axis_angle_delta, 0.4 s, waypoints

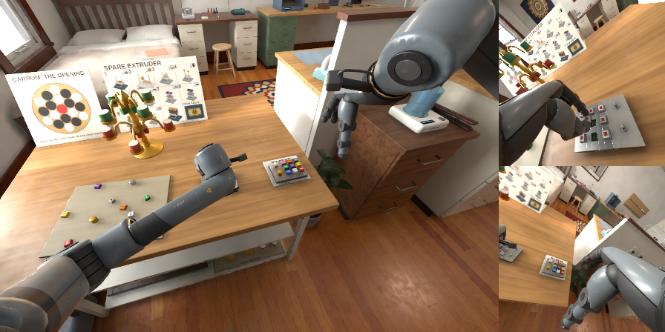R 493 -154 1142, 0 0 -100, 100 0 0, 96, tips 17 -13 122, 29 106 124, 6 107 125, -18 107 121. L 602 171 854, 5 2 -100, -83 -56 -5, 1, tips 17 -33 124, 24 -56 125, 6 -44 72, -13 -40 64. Camera 131 5 1405, 69 5 -72, 7 -100 0

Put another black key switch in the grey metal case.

right position: 0.0 0.0 0.0
left position: 0.0 -0.1 -1.6; rotation: 0.34 -0.46 0.82 1.6; gripper: 0.0; thumb: 0.1 -0.3 -0.1; index: 0.0 0.3 -0.1; middle: 0.0 0.0 0.0; ring: 0.0 0.0 0.0
